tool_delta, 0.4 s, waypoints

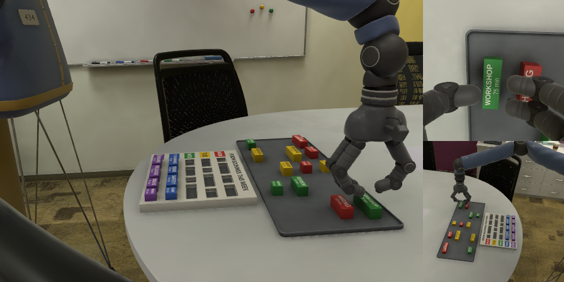R 302 311 644, -1 100 0, -100 -1 -4, 27, tips 0 -26 159, 15 24 160, -15 24 160. Base. Camera 359, -1 29 96, 100 3 0

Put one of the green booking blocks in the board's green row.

R497498517500500500501t500500500i500499500m500499500 B500500500
